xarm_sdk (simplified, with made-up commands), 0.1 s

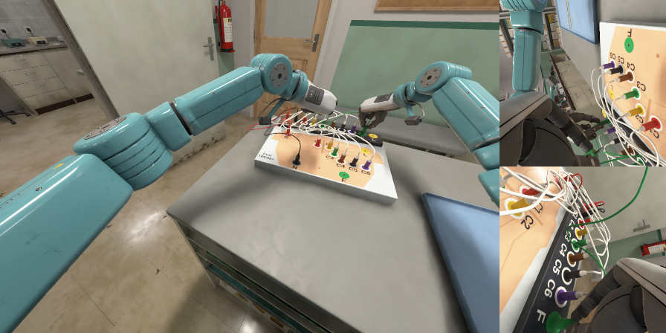R 742 -419 89, 30 -31 -90, 71 70 0, 0, tips 13 35 125, 16 54 126, 6 44 67. L 663 -193 177, 76 -32 -56, 39 92 0, 0, tips 14 -36 125, 16 -57 126, 7 -45 63. Base. Head 0 43. Camera 202 0 389, 73 0 -68, 0 -100 0
right.set_servo_cartesian([742.4, -419.0, 88.9, -179.8, 25.2, 134.5])
right.set_gripper_position(0)
right.move_thumb(13.2, 35.0, 124.6)
right.move_index(16.2, 54.2, 126.3)
right.move_middle(6.5, 43.9, 66.8)
left.set_servo_cartesian([663.1, -193.4, 177.3, 179.9, 56.0, 156.9])
left.set_gripper_position(1)
left.move_thumb(14.2, -35.9, 124.6)
left.move_index(15.9, -57.3, 125.6)
left.move_middle(6.9, -44.8, 62.8)
base.move(0.0, 0.0, 0.0)
head.move(0.0, 43.0)

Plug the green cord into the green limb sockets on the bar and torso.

right.set_servo_cartesian([740.8, -417.3, 98.5, -179.7, 25.2, 134.5])
right.move_thumb(13.2, 32.5, 124.1)
right.move_index(15.7, 58.7, 126.3)
right.move_middle(6.5, 43.8, 66.3)
left.set_servo_cartesian([662.9, -193.2, 177.5, 179.9, 56.0, 157.0])
left.set_gripper_position(0)
left.move_thumb(16.1, -46.9, 121.6)
left.move_index(17.9, -46.6, 121.4)
left.move_middle(6.9, -44.8, 62.7)
base.move(-0.1, -0.2, 0.0)
head.move(0.2, 42.9)
